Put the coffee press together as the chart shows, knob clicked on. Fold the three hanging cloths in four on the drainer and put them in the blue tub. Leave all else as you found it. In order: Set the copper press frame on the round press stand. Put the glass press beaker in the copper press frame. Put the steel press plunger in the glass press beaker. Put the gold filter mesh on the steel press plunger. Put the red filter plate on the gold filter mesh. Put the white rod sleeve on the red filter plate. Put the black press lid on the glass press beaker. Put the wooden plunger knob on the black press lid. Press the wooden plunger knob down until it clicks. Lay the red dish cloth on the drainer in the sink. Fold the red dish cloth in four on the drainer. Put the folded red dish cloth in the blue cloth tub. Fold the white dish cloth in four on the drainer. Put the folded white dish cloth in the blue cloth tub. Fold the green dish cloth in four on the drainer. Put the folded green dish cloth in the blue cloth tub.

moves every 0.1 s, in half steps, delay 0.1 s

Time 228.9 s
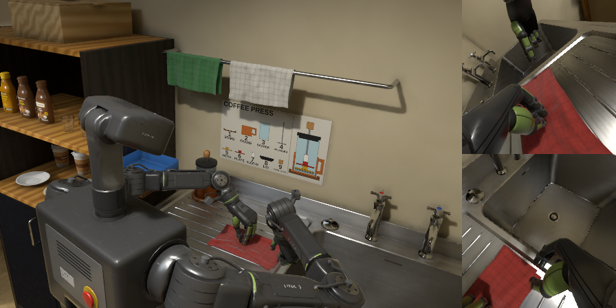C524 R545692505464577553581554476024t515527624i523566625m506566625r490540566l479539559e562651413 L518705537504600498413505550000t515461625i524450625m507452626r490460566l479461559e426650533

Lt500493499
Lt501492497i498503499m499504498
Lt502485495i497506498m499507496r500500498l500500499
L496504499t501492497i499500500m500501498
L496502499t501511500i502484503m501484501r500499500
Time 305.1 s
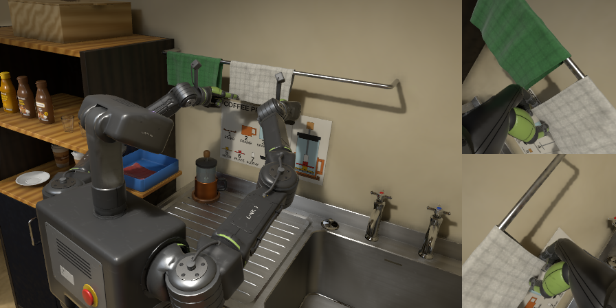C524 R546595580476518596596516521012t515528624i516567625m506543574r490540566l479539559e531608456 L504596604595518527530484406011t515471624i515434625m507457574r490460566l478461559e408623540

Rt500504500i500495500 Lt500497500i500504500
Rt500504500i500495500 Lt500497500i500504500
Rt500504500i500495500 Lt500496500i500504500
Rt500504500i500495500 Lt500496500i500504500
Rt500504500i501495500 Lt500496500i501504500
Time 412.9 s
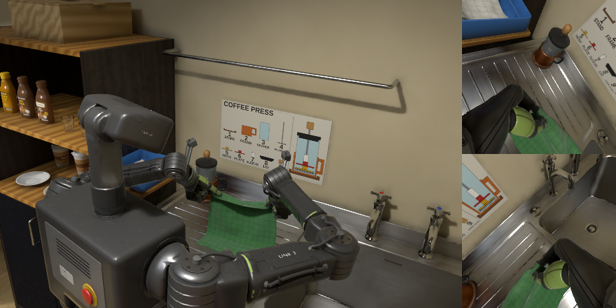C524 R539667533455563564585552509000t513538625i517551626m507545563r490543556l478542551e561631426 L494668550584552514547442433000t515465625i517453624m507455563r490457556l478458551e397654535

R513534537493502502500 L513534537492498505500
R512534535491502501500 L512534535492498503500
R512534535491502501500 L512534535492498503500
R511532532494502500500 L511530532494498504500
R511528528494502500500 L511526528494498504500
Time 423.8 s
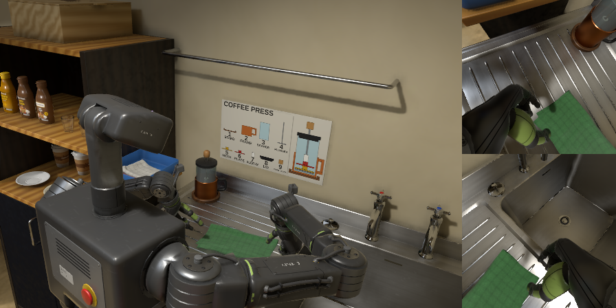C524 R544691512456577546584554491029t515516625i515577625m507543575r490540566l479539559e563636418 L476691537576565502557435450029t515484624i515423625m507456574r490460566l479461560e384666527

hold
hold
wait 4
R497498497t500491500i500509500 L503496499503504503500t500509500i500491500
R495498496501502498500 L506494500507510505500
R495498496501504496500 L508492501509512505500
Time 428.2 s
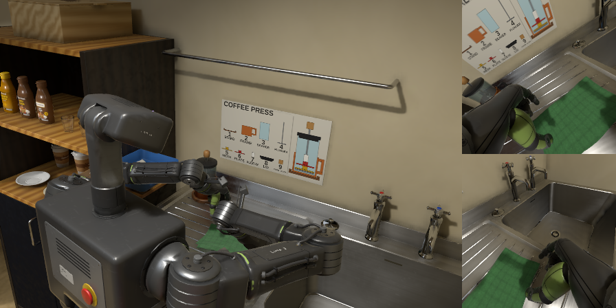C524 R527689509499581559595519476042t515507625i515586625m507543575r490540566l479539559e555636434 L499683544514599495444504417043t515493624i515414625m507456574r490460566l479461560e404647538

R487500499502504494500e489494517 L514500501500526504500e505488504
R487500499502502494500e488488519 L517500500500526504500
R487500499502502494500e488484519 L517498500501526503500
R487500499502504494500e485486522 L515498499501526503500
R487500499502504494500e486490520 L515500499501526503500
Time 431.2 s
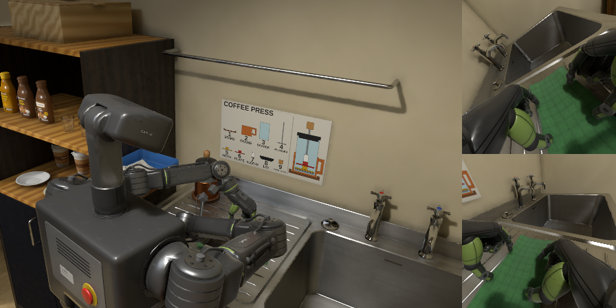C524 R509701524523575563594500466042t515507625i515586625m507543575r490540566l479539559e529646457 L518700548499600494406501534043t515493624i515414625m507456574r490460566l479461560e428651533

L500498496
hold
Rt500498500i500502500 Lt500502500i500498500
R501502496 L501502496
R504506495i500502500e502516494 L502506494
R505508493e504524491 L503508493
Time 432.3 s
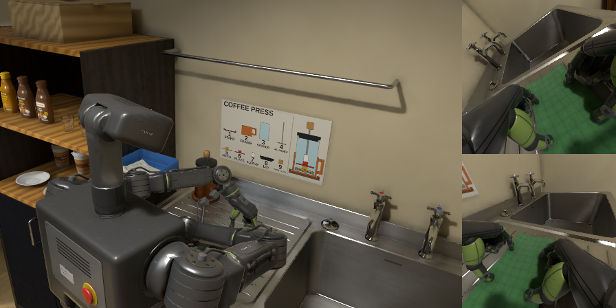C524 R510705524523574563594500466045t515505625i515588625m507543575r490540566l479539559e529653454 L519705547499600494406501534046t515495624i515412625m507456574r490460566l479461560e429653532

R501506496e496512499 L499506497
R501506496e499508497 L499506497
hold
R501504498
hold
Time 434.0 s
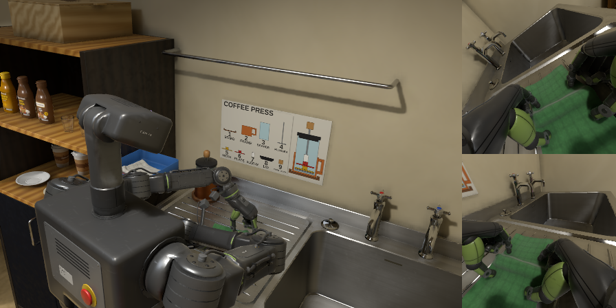C524 R510705524523574563594499466038t517508625i516579626m507543575r490540566l479539559e529655454 L519705547499600495406501534031t515486624i515423625m507456574r490460566l479461560e430653532

Ri499495500 Li500505500
Ri500495500 Lt500496500i500504500
Ri500494500 Lt500496500i500505500
Ri499494500
Ri499494500 Lt500496500i500505500
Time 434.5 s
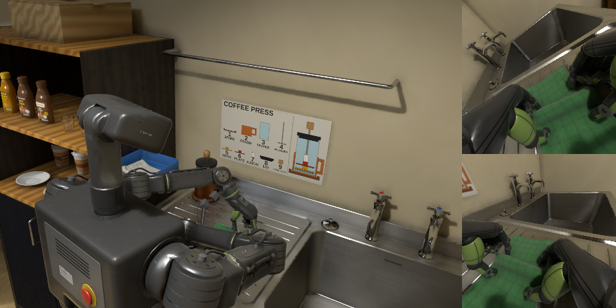C524 R510705524524574563594499466035t517508625i516572626m507543575r490540566l479539559e529655454 L519705547499600495406501534023t515482624i515430625m507456574r490460566l479461560e430653532

Ri499494500 Li500505500
Ri499493500 Lt500496500i500505500
Ri500492499 Li500505500
Ri500491499 Lt500502500i500505500
Ri500492499 Li500505500
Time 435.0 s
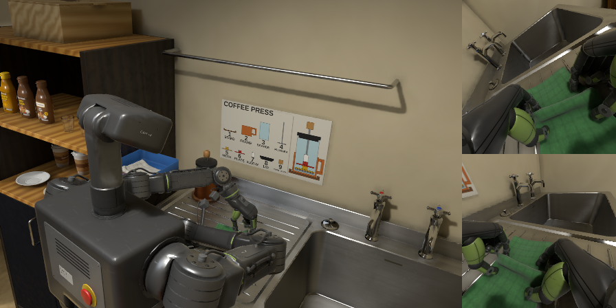C524 R510705524524574563594499466031t517507625i516563626m507543575r490540566l479539559e529655454 L519705547499600495406501534017t515479624i515437625m507456574r490460566l479461560e430654532

Ri500494500 Li500505500
Ri500495500 Li500505500
Ri500495500 Lt500501501i500505500
Ri500494500 Li500505500
Ri501494500 Li501505500
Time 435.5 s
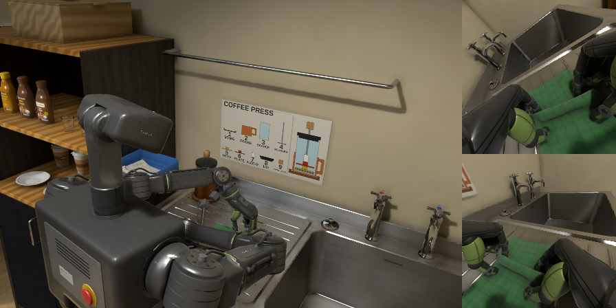C524 R510705523524574563594499466027t517507625i516555626m507543575r490540566l479539559e529655454 L519705547499600494406501534015t515480624i516444626m507456574r490460566l479461560e430654532

Ri501493499 Li501505500
Rt498504500i500497499 Li501505499
Rt498511499i501492497m500500498r500500499l500500499 Li500505499
Rt498520498i502486494m500500497r500500497l500500497 Lt500494500r500500499
Rt498523497i503485493m500500497 Lt501488498i501508497m500500498r500499498l500499498
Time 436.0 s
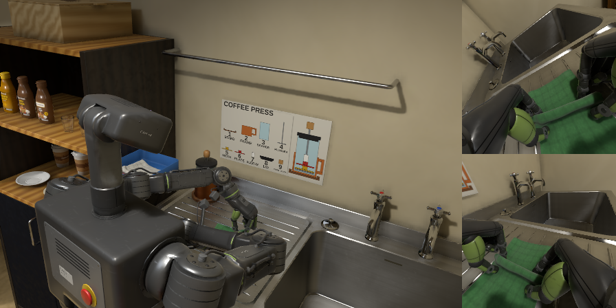C524 R510706524523574563594500466009t518517624i519539621m507543573r490540565l479539558e529655454 L519705547499600495406501534010t515478624i517451625m507456574r490460566l479461560e430653532

Rt498518497m500500497r500500497l501501497 Lt502482496i503514494m500500497r500500497l501500497
Rt498515497m500500497r500500497 Lt502483496i503514494m500500497r500500497l501499497
Rt498515497m500500497r500500497l501501498 Lm500500497r500500497l501499497
Rt498515497m500500497r500500497l500500498 Lt501483496i503513493m500500497r500500497
Rt498516497m500500497r500500497l500500498 Lm500500497r500500497l500500498
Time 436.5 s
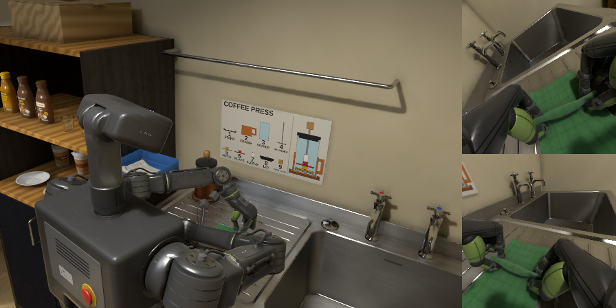C524 R510706524523574563594500466003t519523624i519539621m507543568r490540560l479541554e529655454 L519705547499600495406500534000t515472624i518456623m507456570r490460561l479460555e430653532

Rt498516496m500500497l500500498 Lt501482495m500500497r500500497l500500498
Rt498516496m500500497r500501498l500501498 Li503514493m500500497l500500498
Rt498516496 Li503515493m500500497r500499497l500499498
Rm500501498r500501498l500501499 Lm500500497l500499498
Rr499501499
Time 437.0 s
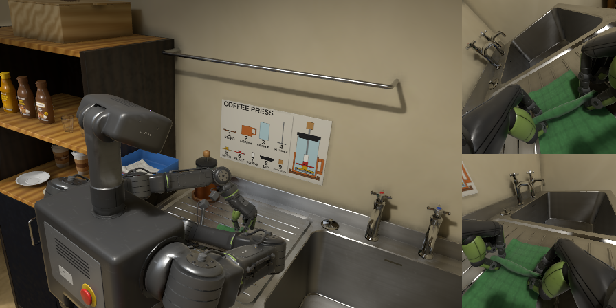C524 R510706524523574563594500466002t519524624i519540621m507544564r490541557l478542551e529655454 L519705547499600495406501534000t515471624i518455623m507456565r490459557l479459552e430653532

Rm500501499 Lt502482495m500499498r499499499l500499499
Rr500502499
Lr500498499
Rr500501499
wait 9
R501494496 L499498497
R501486496 L499490497
R501478498t498513497i501493496 L500480496
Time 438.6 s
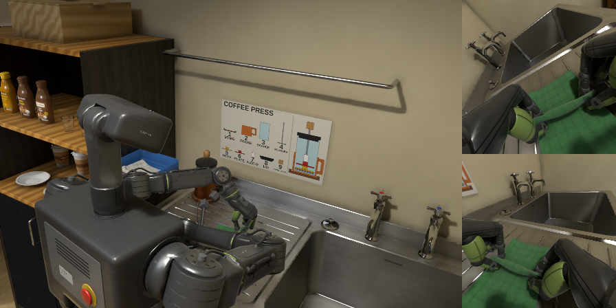C524 R510705523523575563594500466003t518525624i519540622m507545563r490543556l478542551e529654454 L519705547498600495406500534000t515470624i518455623m507455563r490457556l478458551e430653532

R499472497t498508499i501498499 L500470496
R500466496t498506499i500499500 L497464497
R500462496t498505499 L498462495
R501460498m500500501r500500501 L500460496
R501456498 L501456496
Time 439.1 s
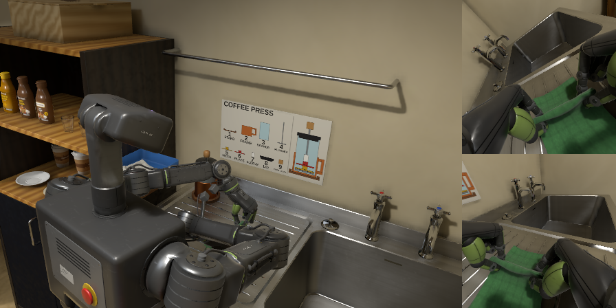C524 R510697523523575563594499466002t517526624i518542622m507545563r490543556l478542551e531650455 L519697547499600495406501534000t515470624i518455623m507455563r490457556l478458551e428650533

R501454498 L501452498
R499454497 L499452497
R499452497 L499452497e504474506
R501454498e505470504 L499454497e504472506
R503462497500496500500e510462502 L499460497500498500500
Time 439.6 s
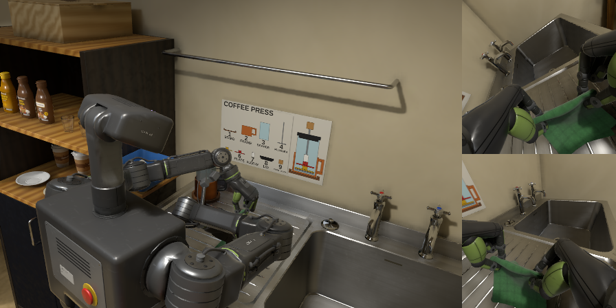C524 R510685524523575563594499466003t517526624i518542622m507545564r490543557l478542551e533643456 L519685547499600494406501534000t515470624i518455623m507455563r490457556l478458551e428643535

R507468498498492499500e513462499 L498470499497492501500
R509478499497488501500e517468494 L498480499497488501500
R509488499497486501500e521472489 L496488500497486501500
R509492499496486500500e516472491 L496492500497486501500
R511492500496484500500e517472489 L495492502496484499500
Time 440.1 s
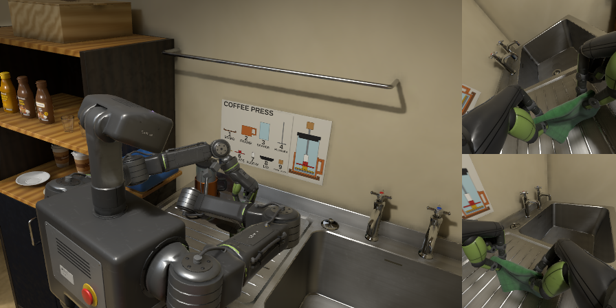C524 R511679524517576563597499474003t517526624i518542622m507545564r490543557l478542551e536635455 L518679548499600492403501526000t515470624i518455623m507455563r490457556l478458551e427641536

R511492500496484500500e520474486 L496492500496484499500
R511492500496484500500e515476489 L496494500497486501500
R511492500496486500500e518480486 L496494500497486501500
R511492500497486501500 L497492503496484500500
R509496499497484501500 L496496500496484500500
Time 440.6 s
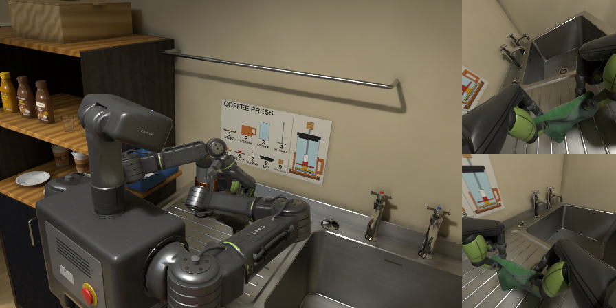C524 R514678525508579561599498490003t517526624i518542622m507545564r490543557l478542551e542628450 L517678549500599489401501510000t515470624i518455623m507455563r490457556l478458551e423642537

R510490502497484501500 L496490500498486499500
R511492500496486500500 L495494502497486501500
R511492500496486500500 L495494502496484500500
R511494500496484500500 L496492500496484500500
R511494500496484500500 L496494500497486501500
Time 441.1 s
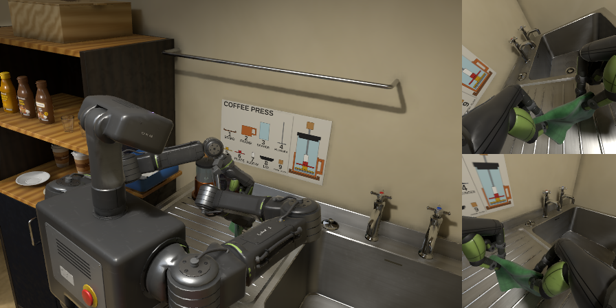C524 R517676526498581559600499504003t517526624i518542622m507545564r490543557l478542551e547625445 L516676550502599485400501495000t515470624i518455623m507455563r490457556l478458551e420641538

R511492500497484501500 L496494500497486501500
R511492500497486501500 L496494500497484501500
R508496501498486499500 L496494499498484499500
R510498502497484497500 L496496499497486497500
R511498500497484497500 L496500499497486497500
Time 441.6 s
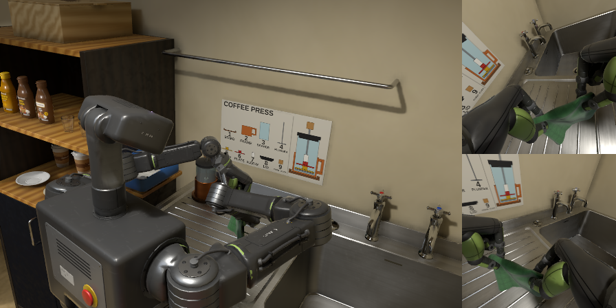C524 R519675527491583555598500517003t517526624i518542622m507545564r490543557l478542551e550623442 L515675551503598483402500482000t515470624i518455623m507455563r490457556l478458551e417641538

R513498501499486497500 L497500497499484497500
R513500501499486497500 L498500495499484497500
R513500501499484497500 L496500494499486497500
R511500500499484497500 L496502494499486497500e491498501
R511500500499486497500 L498502495497486497500
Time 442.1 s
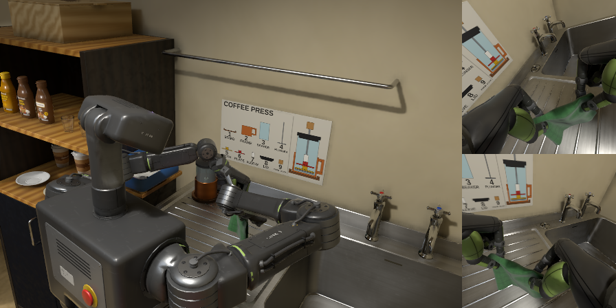C524 R522676527484584551594497533003t517526624i518542622m507545564r490543557l478542551e554622436 L514676551509598482406503467000t515470624i518455623m507455563r490457556l478458551e413641539

R513500501499486497500 L497500497497484497500
R510502502499484497500 L497500497499484497500
R510500502499484497500 L497500497499484497500
R509500499498484495500 L496502494499486497500
R506504496500486496500 L493506491499486497500
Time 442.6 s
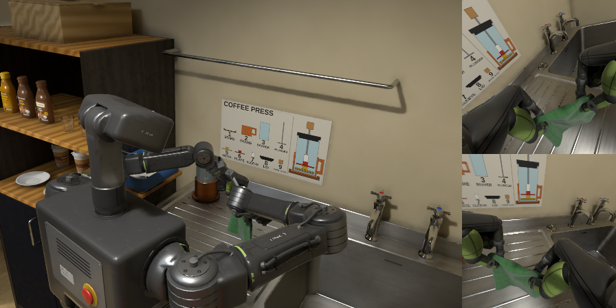C524 R525677528480585548589496545003t517526624i518542622m507545564r490543557l478542551e556622433 L514677550514597482411504455000t515470624i518455623m507455563r490457556l478458551e411642539

R500510494499488497500 L487510489500486496500
R490518487500490496500 L479518483500490496500
R479524481502492494500 L472524478500492494500
R476526480502494494500 L471526476502494494500
R476526480502494494500 L471526476502494494500
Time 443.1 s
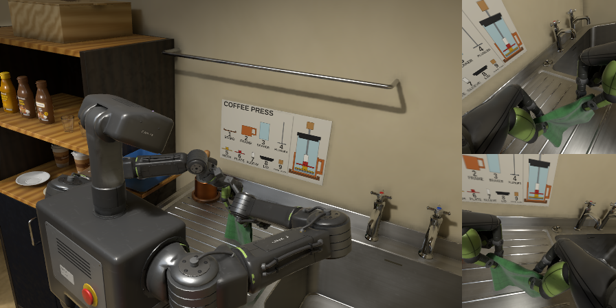C524 R523682526479587545583492555003t517526624i518542622m507545564r490543557l478542551e558624431 L509682547521596483417508444000t515470624i518455623m507455563r490457556l478458551e402646538

R476526480502494494500 L473528476502496494500
R474528479502496494500 L473528476502496494500e466512493
R474528479504496495500 L471526476502496494500
R473526476504498495500 L471526476504498495500
R473528476504498495500 L471528476504500495500
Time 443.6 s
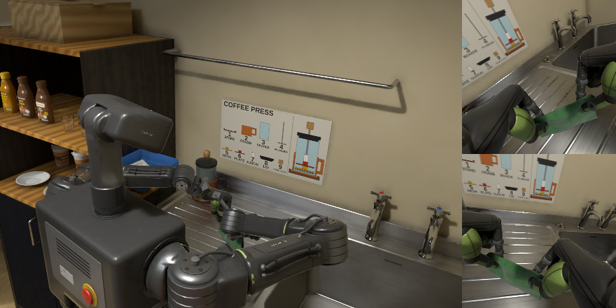C524 R517689521481587546580486559002t517526624i518542622m507545564r490543557l478542551e557629432 L502689541526596486420514441000t515470624i518455623m507455563r490457556l478458551e393649536

R472526478505498493500 L471526476505498493500
R473526476505498493500e487516516 L473526476505498493500
R470526478504500495500e477476536 L473524476504500495500
R472524478504500495500e464436555 L475522477504500495500
R476520480504500495500t499506499i500497499e453430559 L476520480502500494500
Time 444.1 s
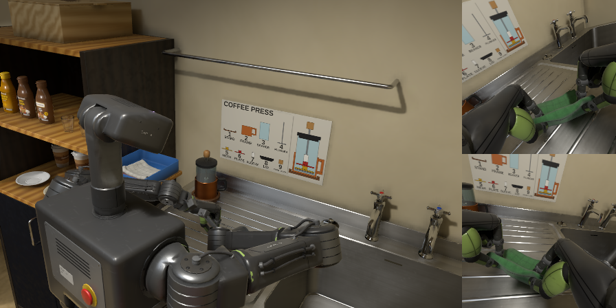C524 R508698515485585550578479559002t517526624i518542622m507545564r490543557l478542551e552627440 L493697535532594491422521441000t515470624i518455623m507455563r490457556l478458551e382655532

R479516481502500494500t499508498i501495498e452444552 L479518483501500496500
R483514483501500496500t499506499i501496499m500500499r500500499e453460544 L483516483503500497500
R489510485501500496500t499504499i500497499e464476531 L485510483503500497500
R490510487501500498500e474490522 L488510487
R495504492 L495504492501500498500
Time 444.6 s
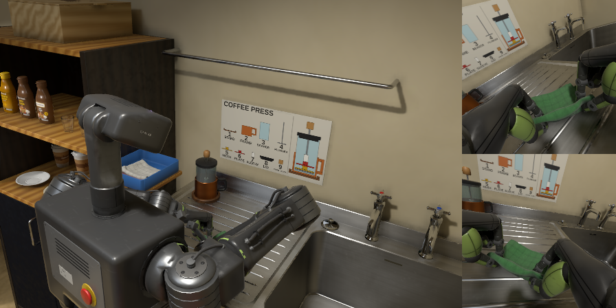C524 R503702511489585552577474559002t516526624i518542623m507545563r490543556l478542551e541618451 L488702531535593494423525442000t515470624i518455623m507455563r490457556l478458551e377657529

Rm500500501
hold
hold
R504490501 L504490501502498501500
R509482505502498501500r500500501e517494485 L509482505
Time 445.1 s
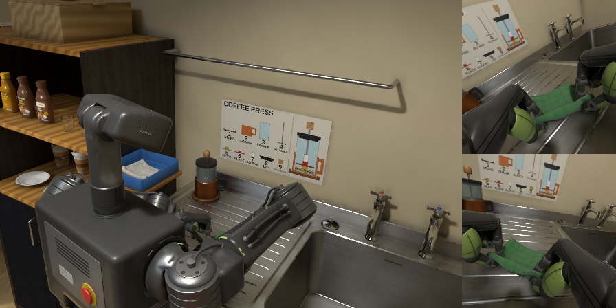C524 R503703511488585552577475559002t516526624i518543623m507545564r490543556l478542551e541617451 L488702531536593494423526442000t515470624i518455623m507455563r490457556l478458551e377657529

R513478510501498503500e521496480 L514476508502498501500
R517474511500498504500e522496476 L515474510
R520468514501496503500e532496467 L519468512501498503500
R520468514501496503500e533502466 L518468514503496503500
R523462518500496504500e528498466 L521462517504496501500
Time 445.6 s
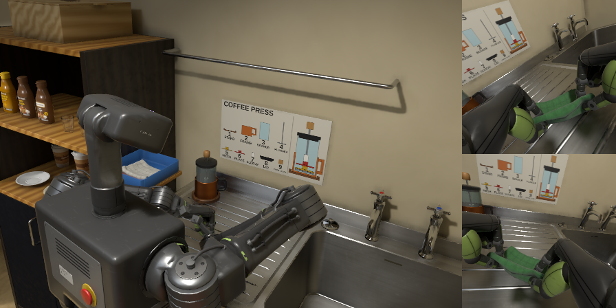C524 R507697514486584552576476560002t516526624i518543623m507545564r490543557l478542551e547616445 L491697534535594496424525441000t515470624i518455623m507455563r490457556l478458551e380656531

R524458520500496504500e526486467 L523458518504496501500
R526454521502496505500e518472471 L524454520504494501500
R526452521502494507500 L524450520504494501500
R525448518502494507500 L521448517505494504500
R523444518502494507500 L520444514505492504500
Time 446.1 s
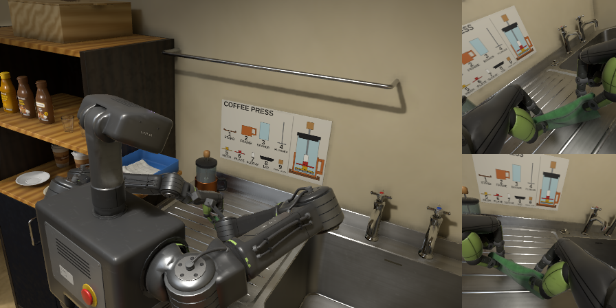C524 R513686520479583552575479563002t516526624i518543623m507545564r490543557l478542551e552611436 L498686540533594500426526438000t515470624i518455623m507455563r490457556l478458551e388652535

R521444517501494509500 L516444513506492502500
R520444514499494508500 L517444511507492503500e532474512
R518444514499492508500e508478473 L517444511507492503500
R519444516502492507500e510488474 L515444512506492502500
R522446515502494507500 L515444512506492502500
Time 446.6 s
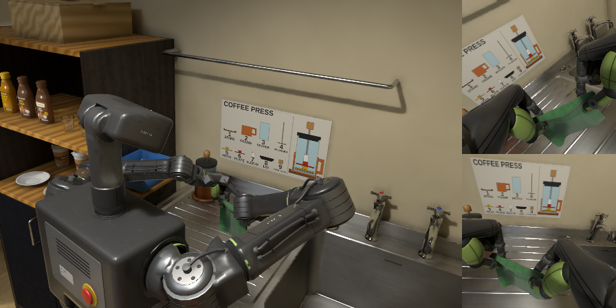C524 R519669526469581550572485568002t516526624i518543623m507545564r490543557l478542551e555602427 L503669545530595508431528433000t515470624i518455623m507455563r490457556l478458551e398645538

R519444516501494509500 L515444512506490502500
R518442515501494509500 L515442510506490502500
R515442512502494507500 L513442510506492502500
R513442510502496505500 L512442509506492502500
R512442509502496505500 L510440508506492502500
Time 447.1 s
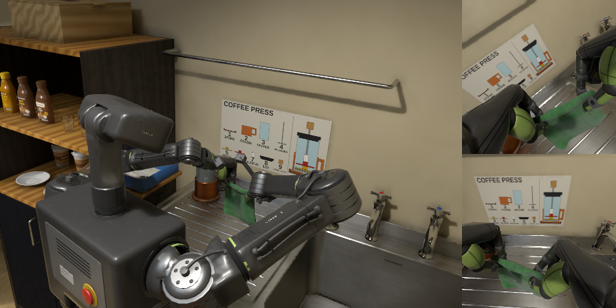C524 R524654531460578549569490572002t516526624i518543623m507545564r490543557l478542551e553592422 L507654549527595515436529429000t515470624i518455623m507455563r490457556l478458551e408638540

R512442509502496505500 L509440505507492503500
R510442508502498505500e488474493 L507440503507492503500e530462501
R510442508500498504500e492482493 L507442505506492502500e526462499
R510444506503498503500e497490492 L509444505506492502500
R509448505503498503500e505502493 L509448504506494502500
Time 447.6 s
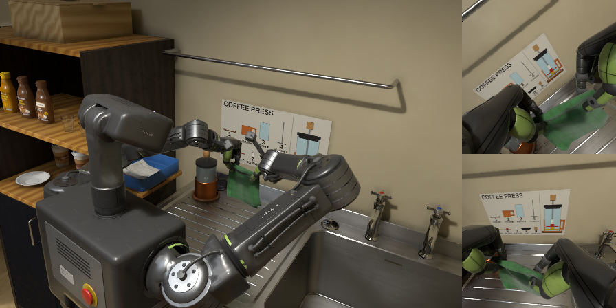C524 R527640534456575549567492574002t516526624i518543623m507545564r490543557l478542551e551586420 L509640552524595521440532426000t515470624i518455623m507455563r490457556l478458551e414630540

R509452505502496505500 L507450503504494501500
R507458505 L505456504504494501500
R505464504501498503500 L503462503504494501500
R503466503501498503500 L502468501504496501500
R504474501 L502472501504498500500
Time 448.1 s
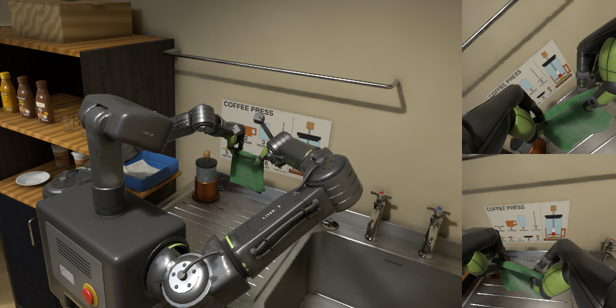C524 R529627536452572549565493575002t516526624i518543623m507545564r490543557l478542551e552586418 L511627554520594526444533424000t515470624i518455623m507455563r490457556l478458551e421621539

R503484499502500501500 L500482500503498499500
hold
L499498497
hold
hold
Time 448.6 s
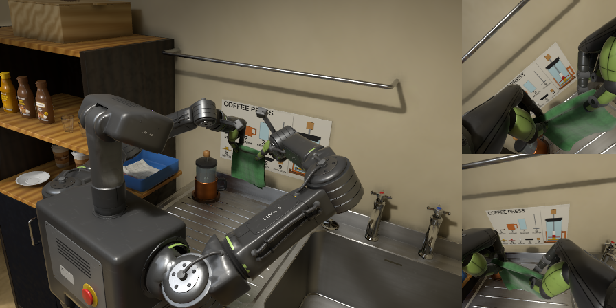C524 R530624536451572549565493575002t516526624i518543623m507545564r490543557l478542551e552586418 L512624554520594528445534424000t515470624i518455623m507455563r490457556l478458551e421620538

hold
hold
Re509516505
Re519536507
Re525552508
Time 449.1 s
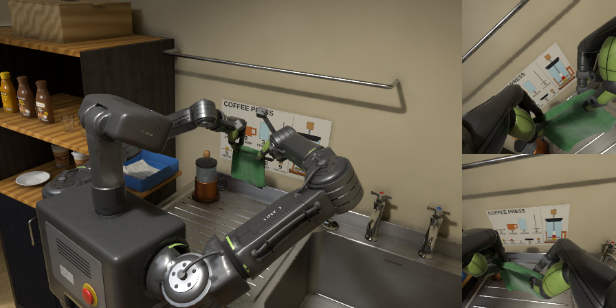C524 R529624536451572549565493575002t516526624i518543623m507545564r490543557l478542551e553587418 L512624554520594528445534424000t515470624i518455623m507455563r490457556l478458551e421620538

Re525560512
Re523560513
Re518558515
Re513558516
Re511560517
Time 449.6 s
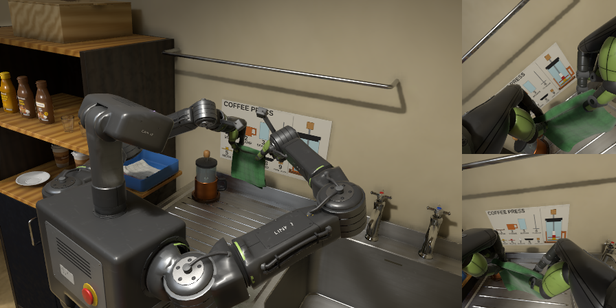C524 R530624536451572549565493575002t516526624i518543623m507545564r490543557l478542551e560605421 L512624554520594528445535424000t515470624i518455623m507455563r490457556l478458551e421621538

R498498499e507562522
R498498499e502558522
Re499556519
Re496558522
Re494550521
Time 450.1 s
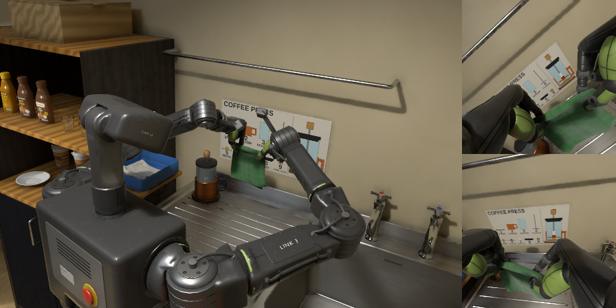C524 R530624536451572549565493576002t516526624i518543623m507545564r490543557l478542551e560621426 L512625554520594528445534424000t515470624i518455623m507455563r490457556l478458551e422621538

R499498497 L499496497
hold
hold
hold
B500504508
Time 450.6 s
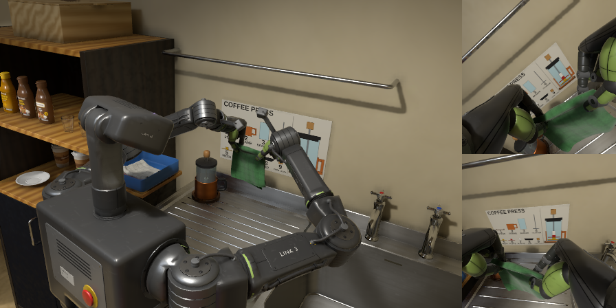C524 R530624536451572549565493576002t516526624i518543623m507545564r490543557l478542551e560624427 L512624554520594528445534424000t515470624i518455623m507455563r490457556l478458551e422621538

B499513524
B498522541
L484498507498500499500 B496529553
B496534562
B496535565
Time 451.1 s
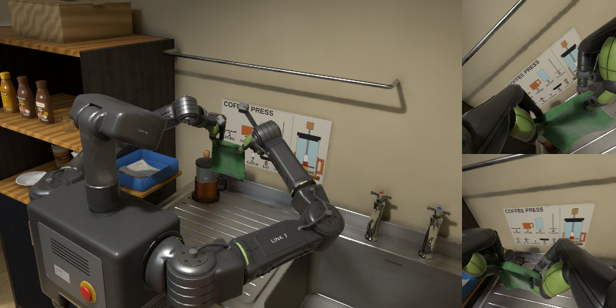C524 R504625553444572542554493584002t516526624i518543623m507545564r490543557l478542551e546624453 L484624568516594530456534417000t515470624i518455623m507455563r490457556l478458551e391621540

R502496494500502500500 L502496494 B496534562
B496529553
B497521540
B498512524
hold
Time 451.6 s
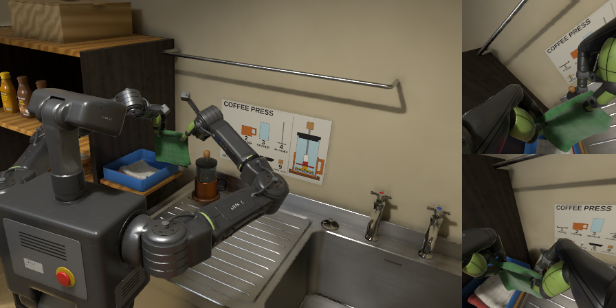C524 R463624570438572531538493592002t516526624i518543623m507545564r490543557l478542551e528624476 L441624581511594532472534410000t515470624i518455623m507455563r490457556l478458551e362621537

hold
hold
hold
hold
hold
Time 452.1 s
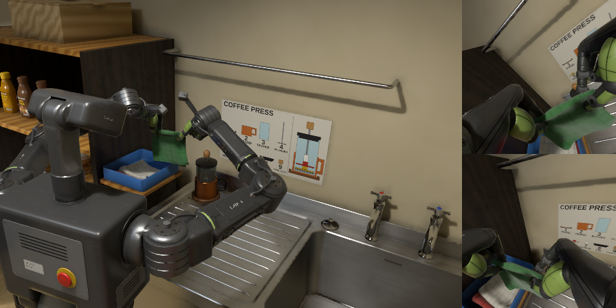C524 R462624571437572530537493593002t516526624i518543623m507545564r490543557l478542551e527624478 L440624581510594532473534410000t515470624i518455623m507455563r490457556l478458551e359621537

hold
hold
hold
hold
hold
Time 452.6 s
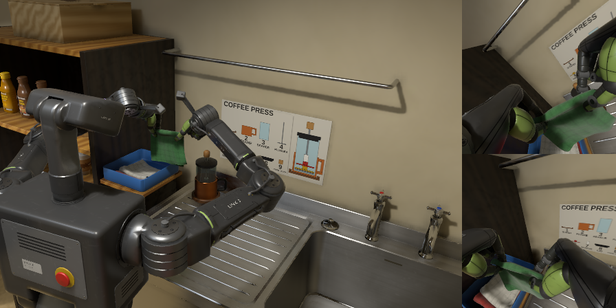C524 R461624571437572530537493593002t516526624i518543623m507545564r490543557l478542551e527624478 L439624581510594532473534410000t515470624i518455623m507455563r490457556l478458551e359621537

hold
hold
hold
hold
hold
